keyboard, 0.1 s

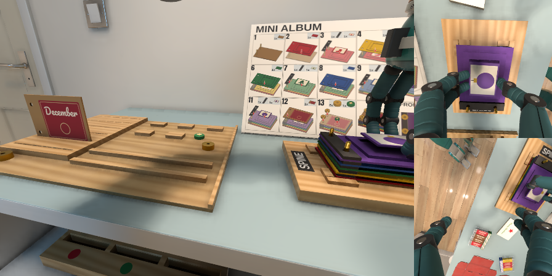R 327 -10 85, 0 100 0, -20 0 98, 114, tips 0 -66 145, 12 65 147, -12 65 147. L 261 91 244, 3 100 1, -26 1 -96, 46, tips 0 32 145, 12 -31 147, -12 -31 147. Base. Head 30 21. Camera 1020, 0 36 93, 100 0 0

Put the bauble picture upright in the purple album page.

L> x15 thumb 0 5 1 index 0 -4 0 middle 0 -4 0
